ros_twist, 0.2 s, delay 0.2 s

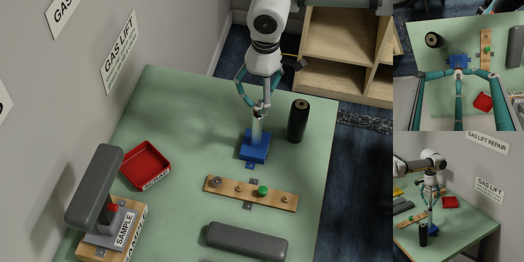R 601 -65 191, 0 0 -100, -15 99 0, 22, tips 0 -18 199, 15 9 199, -15 9 199. Camera -22 435 1160, 53 -27 -80, -50 -87 -3

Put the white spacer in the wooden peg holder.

twist: {linear: {x: -0.004, y: -0.001, z: 0.029}, angular: {x: 0.00, y: 0.00, z: 0.00}}
gripper: {position: 0.007}
thumb: {thumb_x: 0.000, thumb_y: 0.000, thumb_z: 0.000}
index: {index_x: 0.000, index_y: 0.000, index_z: 0.000}
middle: {middle_x: 0.000, middle_y: 0.000, middle_z: 0.000}
